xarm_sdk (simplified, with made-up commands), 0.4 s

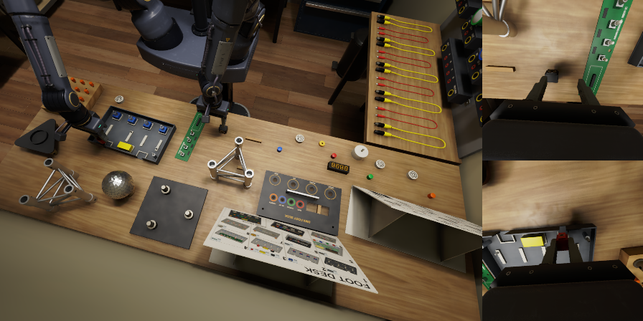R 517 -237 71, 0 0 -100, -6 -100 0, 21. L 336 163 78, 0 0 -100, -2 -100 0, 61. Base. Camera 806 370 858, -39 -7 -92, -26 97 3
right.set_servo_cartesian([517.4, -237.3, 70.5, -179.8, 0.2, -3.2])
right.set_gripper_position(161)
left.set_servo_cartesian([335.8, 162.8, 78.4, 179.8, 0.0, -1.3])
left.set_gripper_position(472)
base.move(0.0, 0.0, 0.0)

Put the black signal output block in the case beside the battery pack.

right.set_servo_cartesian([517.8, -237.6, 70.4, -179.7, 0.1, -3.3])
right.set_gripper_position(0)
left.set_servo_cartesian([321.7, 190.4, 76.9, 180.1, 0.0, -1.0])
base.move(0.1, -0.3, 0.0)
